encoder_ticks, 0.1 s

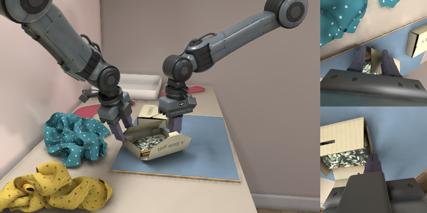R joints -5 20 -57 87 -17 -67 84, 191 -66 45, 0 -1 -100, -16 -99 0, 1. L joints 11 30 -66 83 -26 -30 -73, 291 52 57, 12 -41 -90, 25 -87 43, 39. Torso joints 785. Base. Camera -377 559 422, 67 -66 -32, -69 -72 3
1991,2278,1402,3040,1859,1288,2999,1,2176,2384,1299,2991,1751,1711,1223,39,785,0,0,2048

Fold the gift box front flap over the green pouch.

1991,2277,1405,3038,1860,1289,3001,0,2175,2388,1294,2993,1750,1714,1216,39,785,0,0,2048
